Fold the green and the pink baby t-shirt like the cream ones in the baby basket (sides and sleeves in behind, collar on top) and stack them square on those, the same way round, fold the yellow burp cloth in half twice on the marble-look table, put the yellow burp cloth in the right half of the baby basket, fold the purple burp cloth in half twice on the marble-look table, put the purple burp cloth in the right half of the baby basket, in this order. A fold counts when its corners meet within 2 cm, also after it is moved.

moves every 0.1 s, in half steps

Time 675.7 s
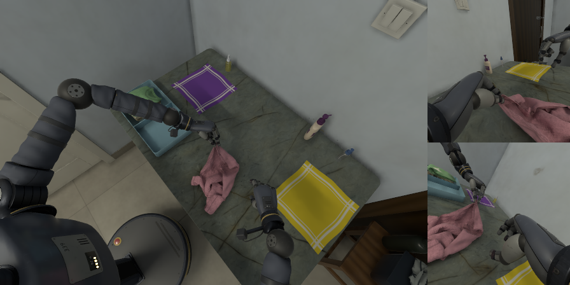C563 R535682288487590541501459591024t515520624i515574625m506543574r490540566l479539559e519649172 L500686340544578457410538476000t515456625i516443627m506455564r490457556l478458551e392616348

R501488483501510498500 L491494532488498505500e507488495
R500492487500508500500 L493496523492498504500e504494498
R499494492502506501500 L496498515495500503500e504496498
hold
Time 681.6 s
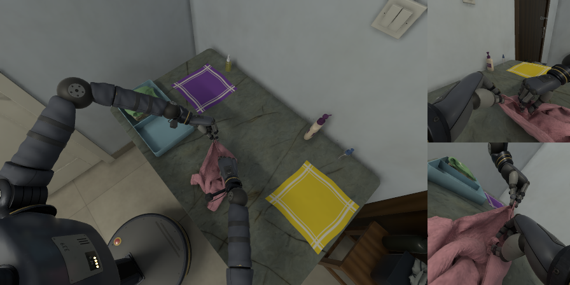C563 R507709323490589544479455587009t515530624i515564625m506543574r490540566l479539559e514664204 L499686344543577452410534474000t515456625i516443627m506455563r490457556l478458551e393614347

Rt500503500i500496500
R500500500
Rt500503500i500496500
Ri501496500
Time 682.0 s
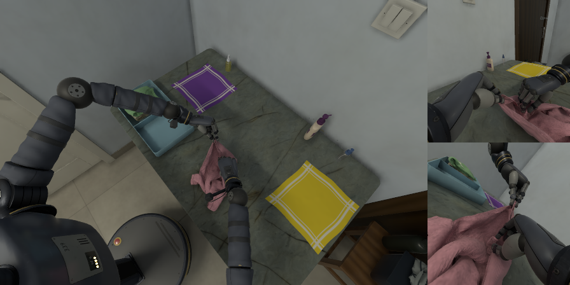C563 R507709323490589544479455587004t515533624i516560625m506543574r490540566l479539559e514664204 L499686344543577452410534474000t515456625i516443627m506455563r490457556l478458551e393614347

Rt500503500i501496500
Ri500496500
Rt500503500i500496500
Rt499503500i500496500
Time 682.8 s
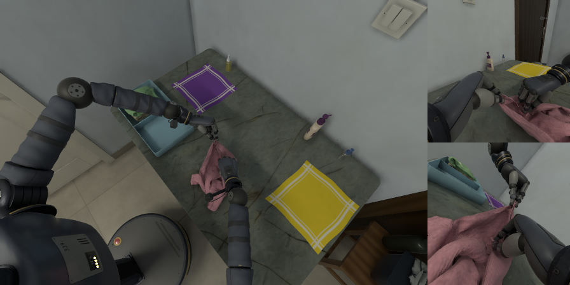C563 R507709323490589544479455587000t515537625i517553626m506543574r490540566l479539559e514664204 L499686344543577452410534474000t515456625i516443627m506455563r490457556l478458551e393614347

Rt500506500
Rt500507499i501494498
Rt501514495i502487495
Rt504530486i506472486m500500497r500500497l500500498
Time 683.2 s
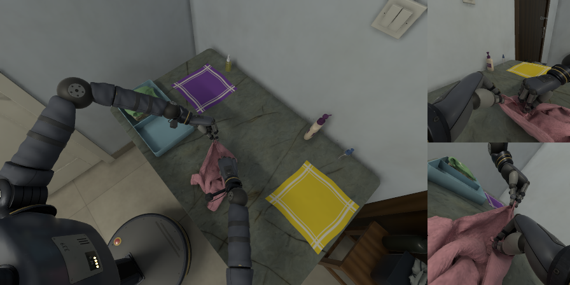C563 R507709323490589544479455587000t515538626i517551625m506543574r490540566l479539559e514664204 L499686344543577452410534474000t515456625i516443627m506455563r490457556l478458551e393614347

Rt506545475i509459473
Rt507546473i509460471m500500497r500500497l500500497
Rm500500497r500500497
Rm500500497r500500497l501501498
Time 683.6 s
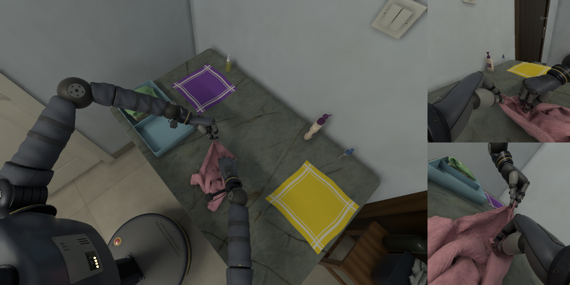C563 R507709323490589544479455587000t513541624i517549625m506544570r490540562l479540556e514664204 L499686344543577452410534474000t515456625i516443627m506455563r490457556l478458551e393614347

Rm500500497r500500497l501501498
Rm500500497r500500497l500501498
Rm500500497l500500498
Rm500500497r500501498l500500498
Rm500500497r500501498l500501498
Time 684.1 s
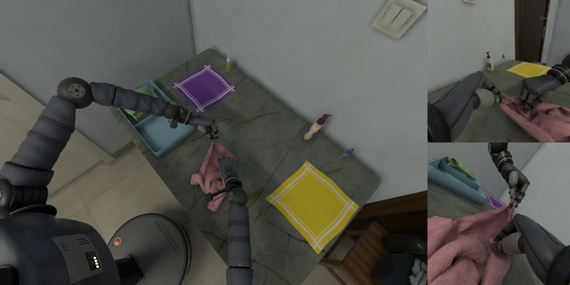C563 R507709323490589544479455587000t512541624i517549625m506544564r490541558l479541552e514664204 L499686344543577452410534474000t515456625i516443627m506455563r490457556l478458551e393614347

Rm500501498
Rr499501499l500501499
Rm500501499
Rr500501499l500500499
Rr500502499
R500498500
R501492498
R503486497498498499500
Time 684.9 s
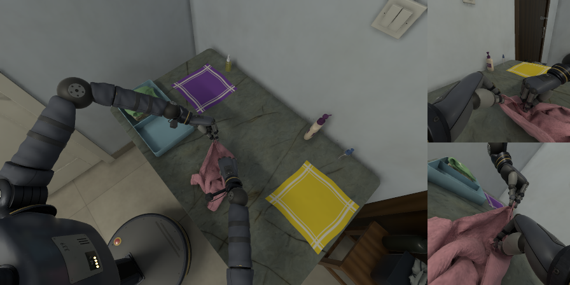C563 R507707323490590543479455587000t511542624i517548625m506545563r490543556l478542551e514663204 L499686344543577452410534474000t515456625i516443627m506455563r490457556l478458551e393614347

R504482495498496499500
R508478494t512540476
R509476492499496502500t511525485i504483486
R511476491t511521487i502493494e508486494
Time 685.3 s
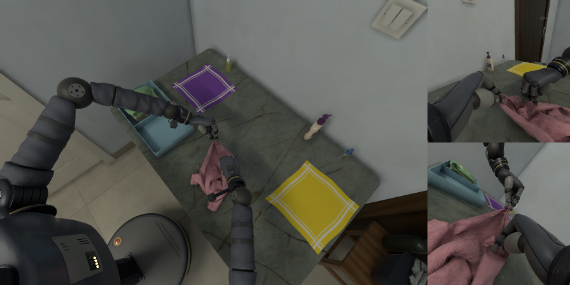C563 R508703322488590542477456587000t509559616i522524611m506547562r490543556l478542551e515662203 L499686344543577452410534474000t515456625i516443627m506455563r490457556l478458551e393614347

R512476489500496500500e508486491
R513476488503494500500t507492506i496519512m500498502r500499501l501500501e503496490
R513478488t506498503i497514509m500497504r500499503l501499503
R516480487502496501500t505490506i496520511m500497505r500499504
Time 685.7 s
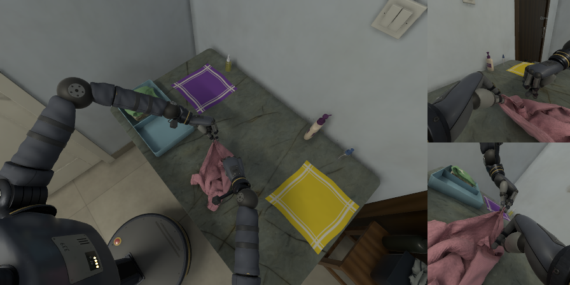C563 R511698319487589543474455586000t509555620i521531616m506546564r490542558l479541553e516660201 L499686344543577452410534474000t515456625i516443627m506455563r490457556l478458551e393614347

R516480484502494501500t506488505i496520509m500497507r500499505l500499504
R516482484502496501500t505488504i497520509m500497508r500499505l500499504
R514484486503498500500t506489503i498518507m500498508r500499505l500499504
R512488489503498500500t506493502m500500505l501499503
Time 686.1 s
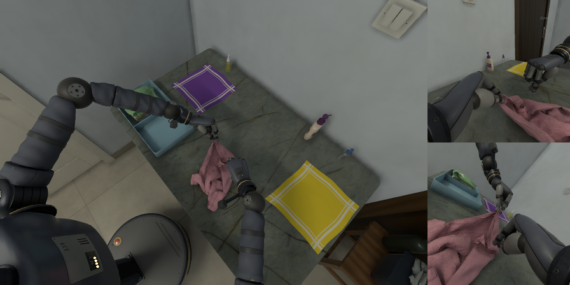C563 R515694316486589544472454584000t508548622i519543623m506543572r490541564l478539558e517660198 L499686344543577452410534474000t515456625i516443627m506455563r490457556l478458551e393614347

R509492492t506494502i500511504
R507496495499498502500r500500501l500500501
Ri500509503l500500501
Rt504495501
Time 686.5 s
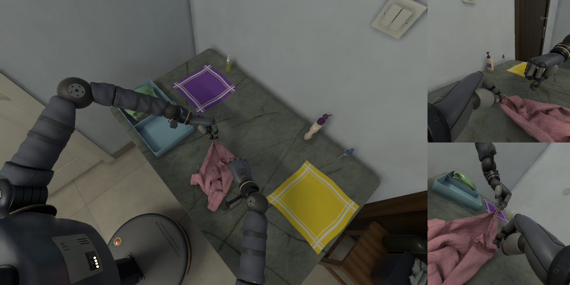C563 R516693315485589544471454584000t508547622i519544623m506544573r490541565l479539559e517660198 L499686344543577452410534474000t515456625i516443627m506455563r490457556l478458551e393614347

Rt504496501i500507502
Rt504499500i501505502m500500498r500500498l500500498
R499500502t504496501i501507503
R496502502t503486502i500516505m500499500r500500499l500500499
R493504505500498500500t503476502i499526504m500500502r500500502l500500502
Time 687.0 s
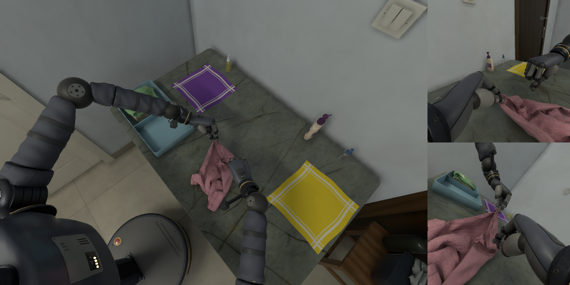C563 R516693315485589544471454584000t509544621i520549625m506544572r490540564l478539558e517660198 L499686344543577452410534474000t515456625i516443627m506455563r490457556l478458551e393614347

R492506506500496500500t503476502i499524502
R491508508498496499500i498515499
R489510509498494499500t501494501
R491510511500494500500i498502499
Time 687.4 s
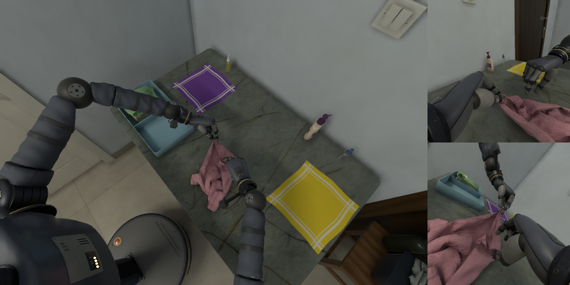C563 R514695317484589543468454583023t512521623i518572627m506544574r490541566l478539560e516661200 L499686344543577452410534474000t515456625i516443627m506455563r490457556l478458551e393614347

R491510511500496500500t501500500
R491510508498496499500t502501500i499499499
R491512508498494499500
R492512509500494500500
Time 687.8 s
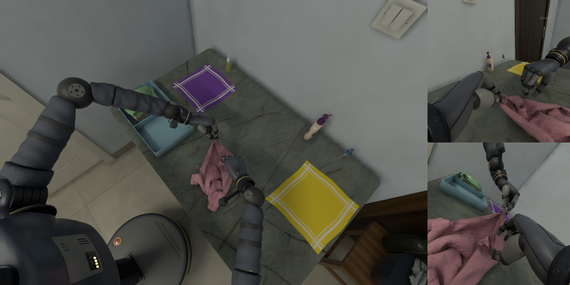C563 R512698319482589541464455582022t514521624i517572626m506544574r490541566l478539560e515662204 L499686344543577452410534474000t515456625i516443627m506455563r490457556l478458551e393614347

R492512509500494500500i499500500
R492512509498494499500t501501501
R494512508498496499500i499500500
R494512508
